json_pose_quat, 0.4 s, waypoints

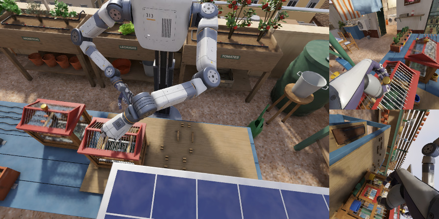R 416 -153 163, 89 1 -45, -1 100 0, 22, tips 15 21 124, 15 73 125, 7 44 74, -10 40 66, -21 39 59. L 638 -123 315, -23 -39 -89, -79 61 -6, 18, tips 15 -28 124, 24 -61 125, 6 -60 125, -10 -43 56, -22 -42 51. Base. Camera 939 132 923, -59 -6 -81, -14 99 3
{"right": {"position": [0.416, -0.153, 0.163], "rotation": [0.525, -0.005, 0.851, 0.005], "gripper": 0.022, "thumb": [0.015, 0.021, 0.124], "index": [0.015, 0.073, 0.125], "middle": [0.007, 0.044, 0.074], "ring": [-0.010, 0.040, 0.066], "little": [-0.021, 0.039, 0.059]}, "left": {"position": [0.638, -0.123, 0.315], "rotation": [0.193, 0.422, -0.877, 0.127], "gripper": 0.018, "thumb": [0.015, -0.028, 0.124], "index": [0.024, -0.061, 0.125], "middle": [0.006, -0.060, 0.125], "ring": [-0.010, -0.043, 0.056], "little": [-0.022, -0.042, 0.051]}, "base": [0.000, 0.000, 0.000]}

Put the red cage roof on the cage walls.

{"right": {"gripper": 0.023, "ring": [-0.010, 0.040, 0.065]}, "left": {"position": [0.640, -0.123, 0.309], "rotation": [0.211, 0.425, -0.873, 0.118], "gripper": 0.003, "thumb": [0.016, -0.047, 0.118], "index": [0.023, -0.052, 0.122], "middle": [0.006, -0.051, 0.121], "ring": [-0.010, -0.044, 0.055], "little": [-0.021, -0.041, 0.052]}}
